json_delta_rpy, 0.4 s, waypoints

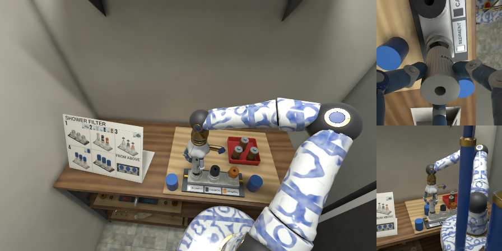R 395 148 187, -1 1 -100, -77 64 1, 34, tips 0 -24 146, 22 13 146, -22 13 146. Base. Head 5 47. Camera 20 157 819, 68 5 -73, 8 -100 0

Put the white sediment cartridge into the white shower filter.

{"arm": {"position": {"x": -0.4, "y": -1.5, "z": -19.2}, "grip": 0.13, "thumb": {"thumb_x": 0.0, "thumb_y": 13.3, "thumb_z": -5.2}, "index": {"index_x": -17.2, "index_y": -8.3, "index_z": -7.3}, "middle": {"middle_x": 18.1, "middle_y": -10.2, "middle_z": -9.1}}}
